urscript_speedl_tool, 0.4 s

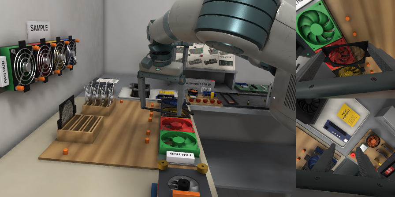R 173 209 1230, 0 100 0, 90 0 44, 56. L 60 268 748, 8 97 22, -93 -1 37, 119. Base. Camera 385, 2 30 95, 100 -6 0

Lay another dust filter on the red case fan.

speedl(in_tool([0.000, 0.000, 0.000, 0.00, 0.00, 0.00]), a=5) # right
rq_move(143) # right
speedl(in_tool([-0.018, -0.098, 0.070, -0.20, -0.54, -0.47]), a=5) # left
rq_move(38) # left
set_base([0.000, 0.000, 0.000])
